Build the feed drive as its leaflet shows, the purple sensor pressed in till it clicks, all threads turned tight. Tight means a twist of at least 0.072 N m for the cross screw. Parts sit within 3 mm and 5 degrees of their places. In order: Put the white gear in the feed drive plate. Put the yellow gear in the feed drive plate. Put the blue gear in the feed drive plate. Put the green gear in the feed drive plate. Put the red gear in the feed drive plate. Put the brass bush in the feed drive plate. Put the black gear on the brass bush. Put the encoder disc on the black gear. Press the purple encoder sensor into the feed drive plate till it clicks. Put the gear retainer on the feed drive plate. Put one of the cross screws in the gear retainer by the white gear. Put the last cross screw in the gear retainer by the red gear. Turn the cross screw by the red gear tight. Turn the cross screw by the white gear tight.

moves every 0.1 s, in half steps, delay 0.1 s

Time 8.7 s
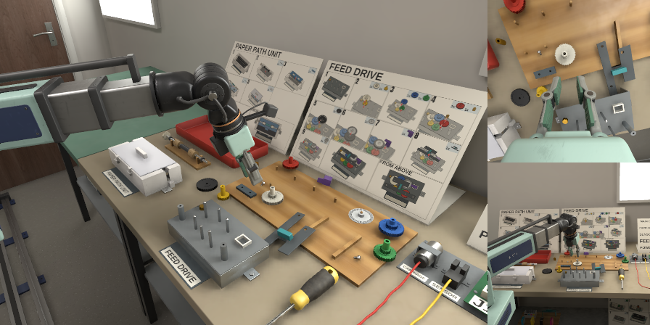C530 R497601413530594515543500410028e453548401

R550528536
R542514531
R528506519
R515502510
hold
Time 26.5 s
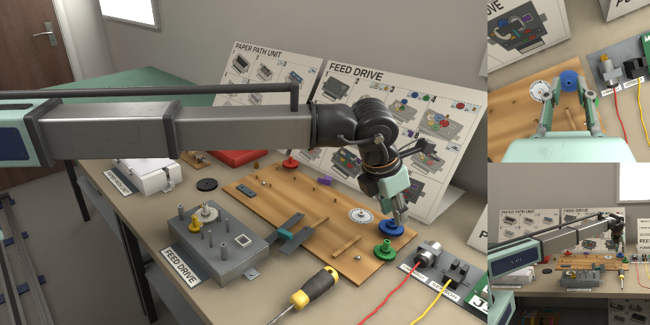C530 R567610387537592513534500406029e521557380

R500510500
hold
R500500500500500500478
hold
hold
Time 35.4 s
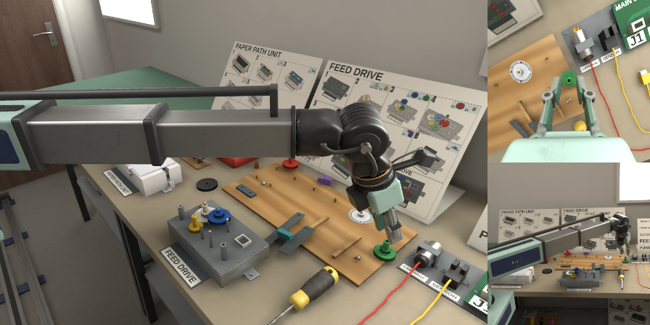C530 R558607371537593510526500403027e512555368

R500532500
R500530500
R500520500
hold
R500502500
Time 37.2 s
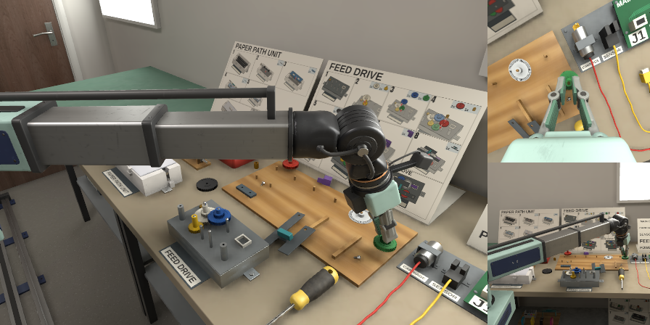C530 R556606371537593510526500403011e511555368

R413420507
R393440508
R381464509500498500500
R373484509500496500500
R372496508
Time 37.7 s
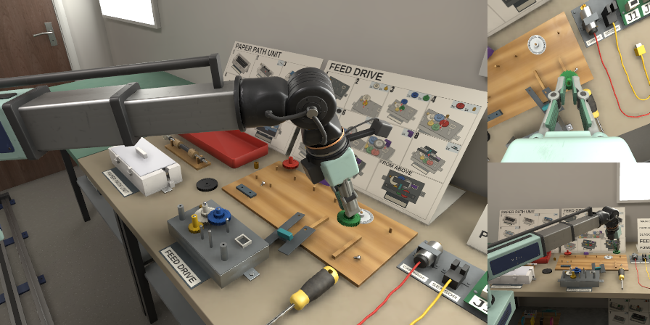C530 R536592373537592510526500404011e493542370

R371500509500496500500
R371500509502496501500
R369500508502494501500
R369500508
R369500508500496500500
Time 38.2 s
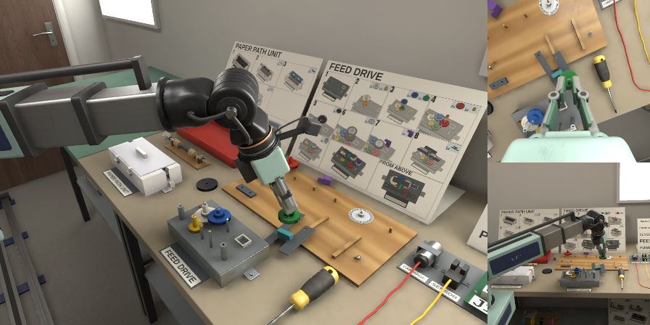C530 R508592375537592512530500405011e466542371

R371500509500496500500
R371500509500496500500
R372502508499496502500
R381504509499496502500
R396508507499496502500
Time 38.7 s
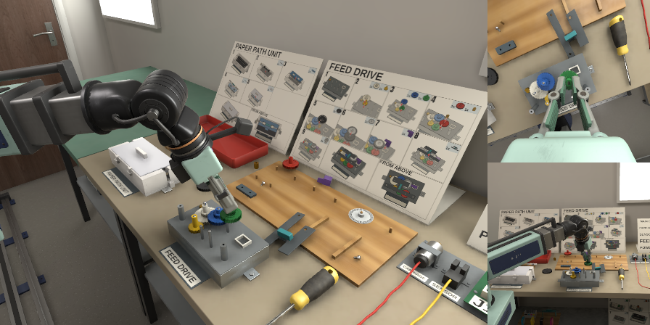C530 R481592377537592512532500405011e438543373

R426518506
R457526503
R483524500
hold
hold
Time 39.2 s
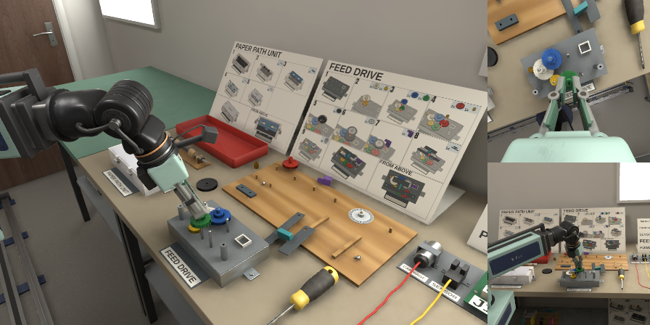C530 R469596378536592513534500406011e424546374

hold
R500506500
R498512499
R498520499
R500524500
R500530500
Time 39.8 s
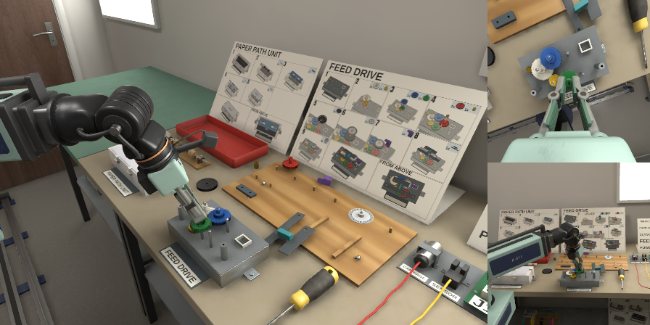C530 R468598378536592513534500406011e423548373

R499534502
R500536500
R500534500
R500524500
hold
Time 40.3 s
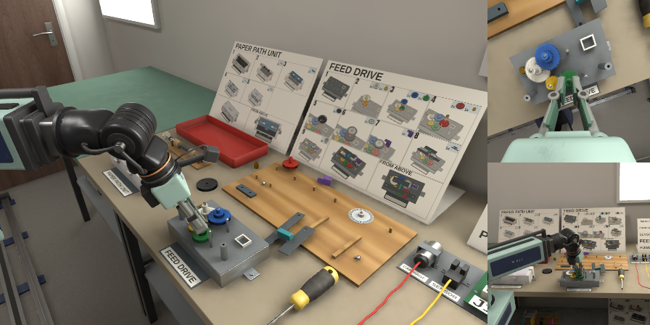C530 R469606378536593513534500406011e423553374

hold
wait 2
R500500500500500500510
R500500500500500500509
hold
hold
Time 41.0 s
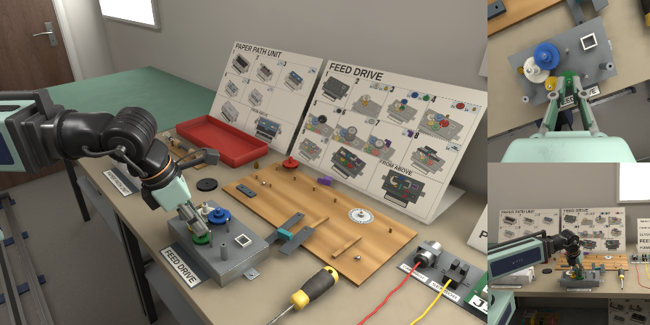C530 R468606378536593513534500406018e423554374

hold
hold
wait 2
R500472500
R504448508500498500500
R524442536500494500500
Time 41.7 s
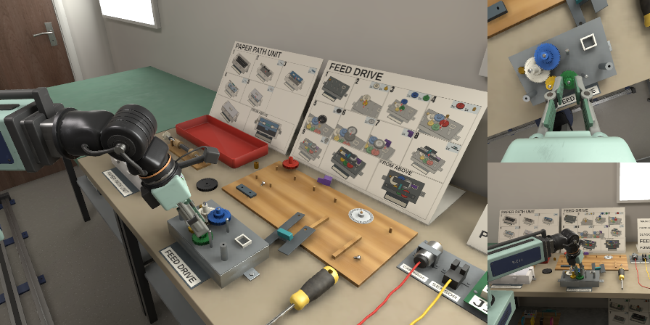C530 R468604378536593513534500406020e423554374

R547456570500488500503
R568476596499482502500
R575490611501480503500
R577496615501478503500
R577500615502478501500
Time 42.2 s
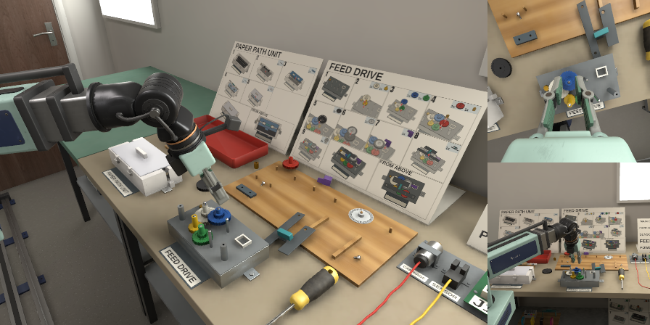C530 R480597394533593516543500410023e434547383

R577500615500478500500
R577500615500478500503
R579498616500478500500
R579498616500478500500
R577498615502480501500
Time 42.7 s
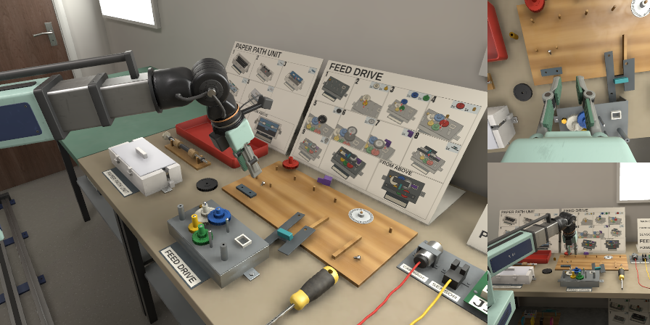C530 R496597418530593520557500418026e453546401

R577500615502480501500
R575502611502480501500
R573506607501480498503
R561512592501484498500
R549518574
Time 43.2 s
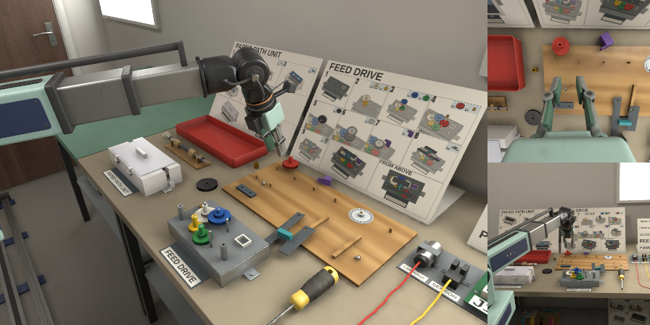C530 R512597442526593524569500427029e472546420

R539526560
R534532550
R530536545
R526532540
R518522527
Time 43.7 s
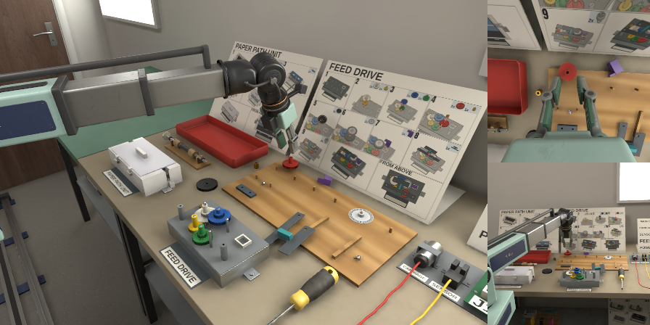C530 R520603454526593525570500429029e481551431

hold
hold
hold
R498510499
R498522499
R499530497
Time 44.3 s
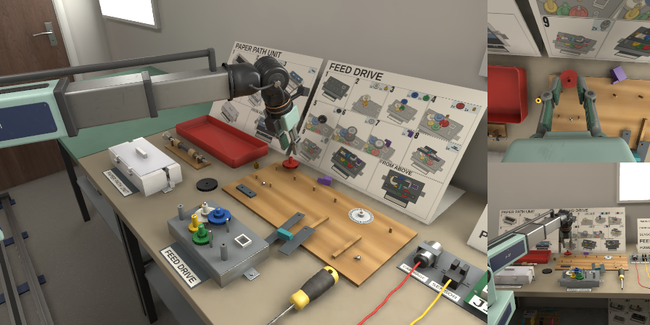C530 R522606456526593526570500429029e484553434

R499532497
R498532499
R500530500
R500522500
hold
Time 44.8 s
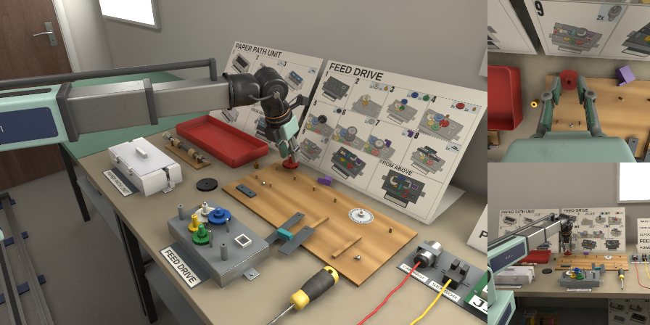C530 R522612456526593526570500429029e483559434

R500502500
R500500500500500500478
hold
hold
hold
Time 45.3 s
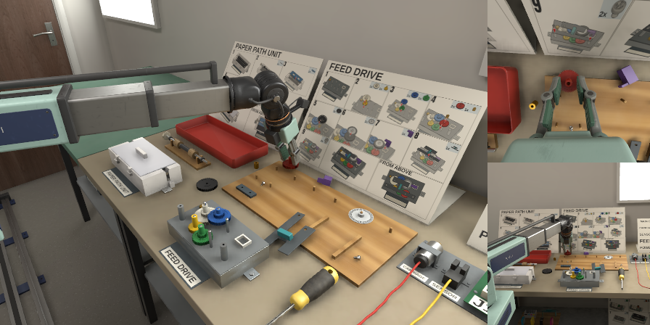C530 R522614456526593526570500429023e484560434

hold
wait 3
R500476500
R498450496
R489424481
R477414458
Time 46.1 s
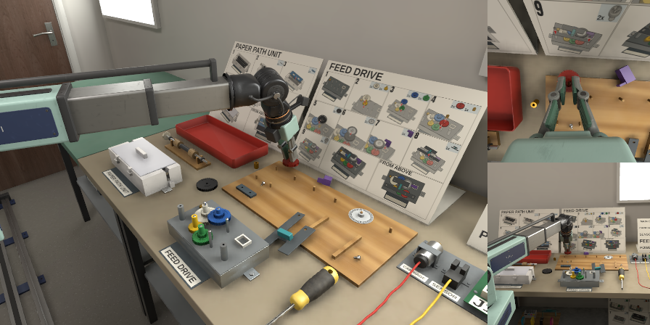C530 R522611456526593526570500429011e483557434

R464412435500498500500
R455420417500494500500
R447442404499486502500
R440468392499480502500
R437488385499474502500
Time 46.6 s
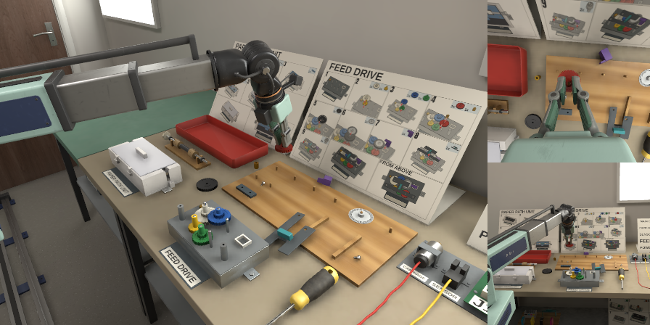C530 R515593443525593526573500431011e476543421

R435496381497472501500
R435498381497472501500
R435500381499472502500
R435500381499472502500
R435500381499472502500
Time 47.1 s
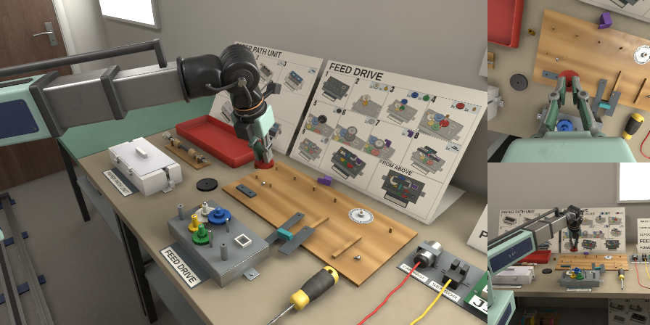C530 R501592418519594530585500447011e465541399

R435500381499472502500
R435500381500472500500
R435502381500472500500
R434502383500472500500
R435500386500472500500
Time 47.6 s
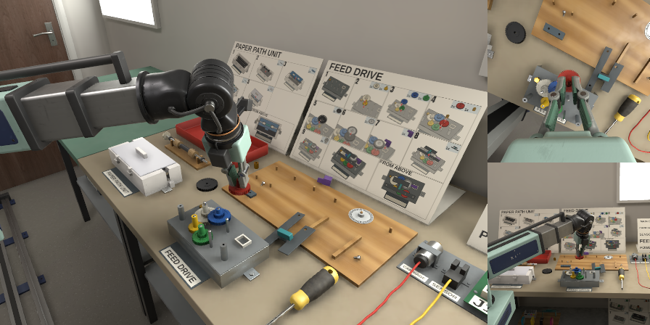C530 R487592393512594533594500465011e455542376

R440502392500474500500
R453510415500480500500
R469518443500488500500
R484516470499494502500
hold
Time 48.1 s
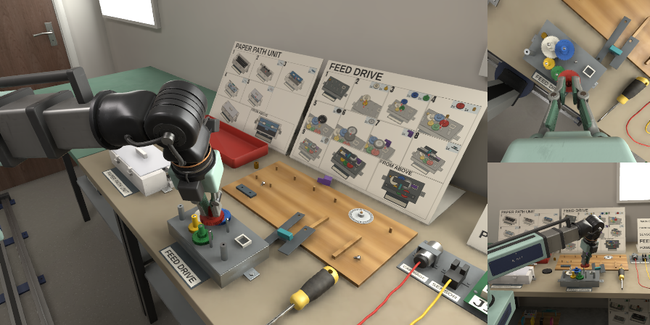C530 R476593372507593536598499481011e447543358

hold
hold
hold
R500506500
R499512502
R499518502
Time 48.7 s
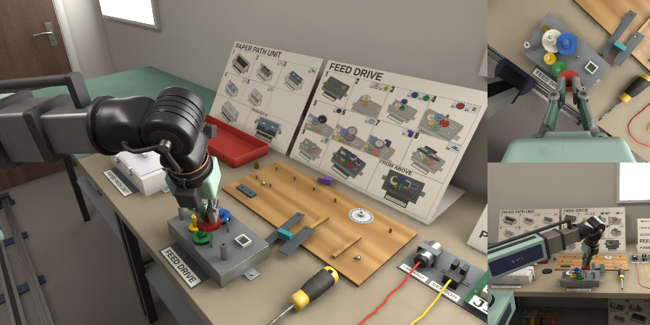C530 R475594371506593535598500482011e447544357

R499522502
R500526500
R500530500
R500534500501500498500
R500534500
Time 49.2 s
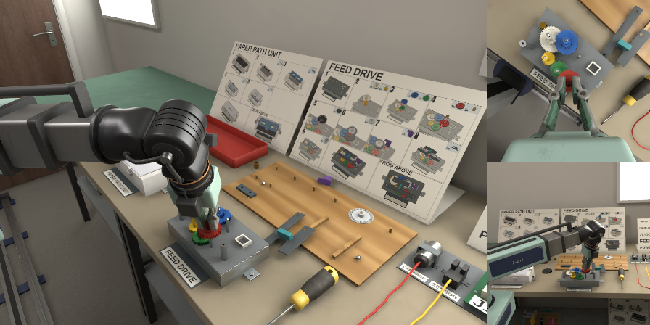C530 R475599371506593535598500482011e447548357

R500534500
R500532500500500500500
R500522500
hold
hold
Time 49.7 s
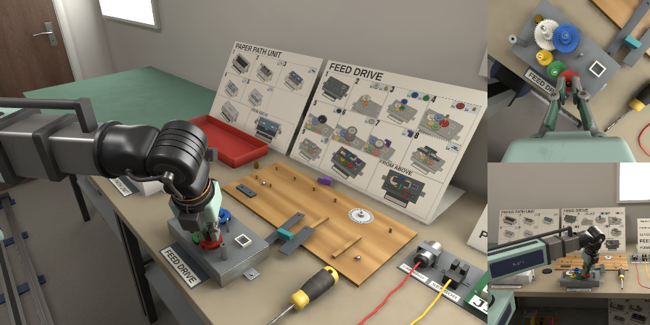C530 R474606371507593536598500482011e446554357

hold
R500500500500500500510
R500500500500500500509
hold
hold
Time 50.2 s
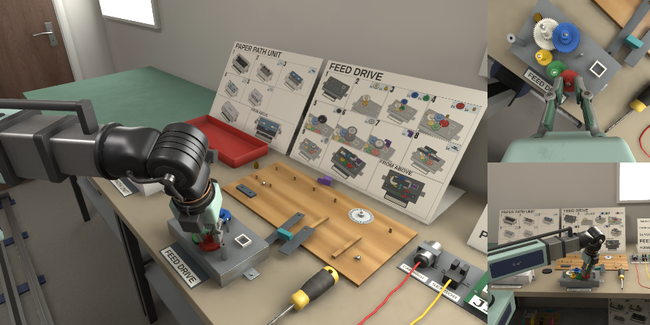C530 R474606371507593536598500483020e447554357

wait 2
R502472501
R502446504499494497500
R507440522495466487500
R513456542487434472500
R516478562482406462500
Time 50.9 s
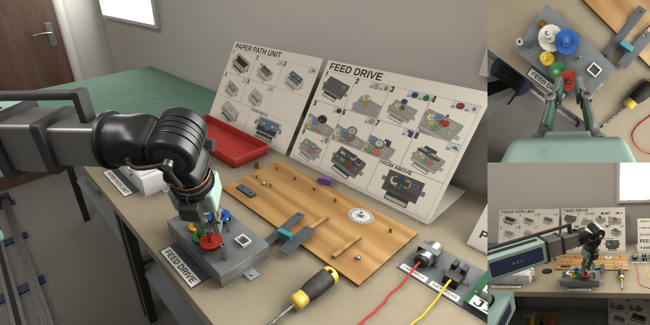C530 R475600372507593535599497488020e447548358

R518490570480390455503
R518496573477384455500
R520500574474382456500
R521500577473380458500
R519500576474380460500
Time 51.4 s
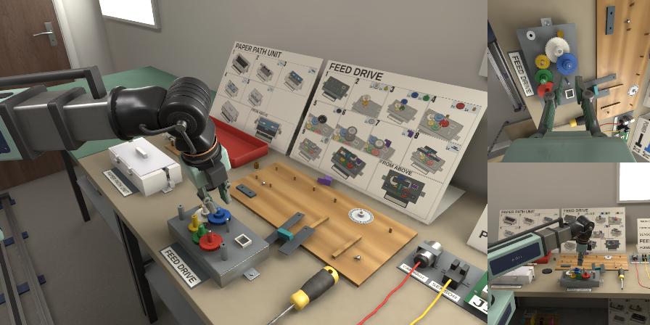C530 R479597386511596527575474561023e448545373

R520500574471380464500
R520500574470380465500
R520500574466378468500
R519500576465378469503
R519500576466378472500
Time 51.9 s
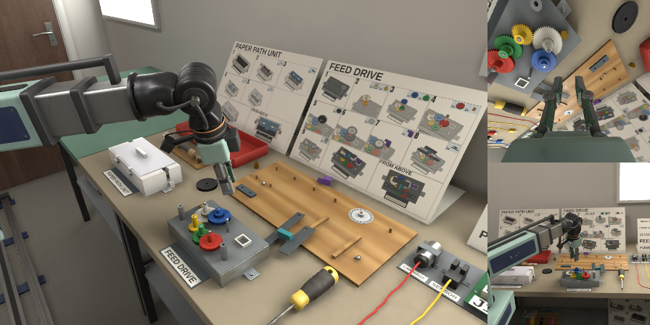C530 R483597402517597519493482598023e449545390

R521500577465378474500
R520500574462378477500
R520500574461380479500
R520498574459380482500
R520500574458380484500
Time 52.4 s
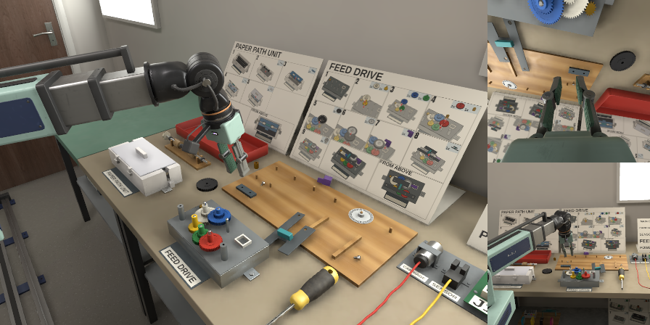C530 R487597418522597510418513556026e450544407

R519500576457378485500
R519500576456378487503
R519500576455380491500
R520500574453380495504
R520500574452380496500
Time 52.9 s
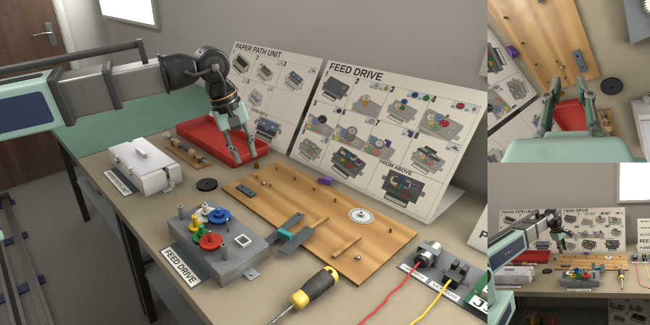C530 R492597433528596501410526466029e452545425

R520502571452384496500
R517508567456398497500
R516516562464418500500
R515526556477448502500
R513534552
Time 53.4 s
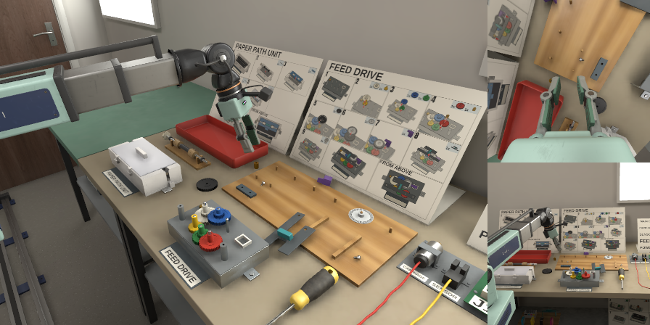C530 R496598448532594492463505407030e455546442

R512544549497490501500
R512548547
R511548544
R509542540
R507528526
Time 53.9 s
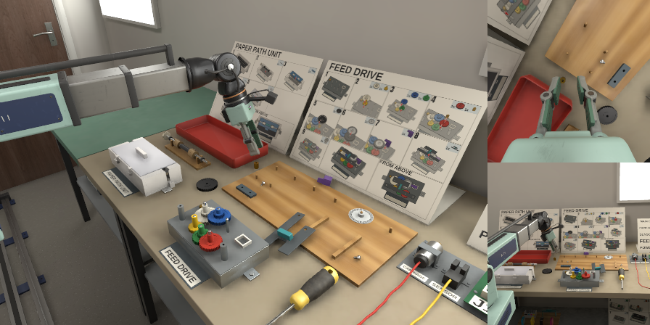C530 R499607459533594491475500403030e458554452

R504514512
hold
hold
hold
R498510499
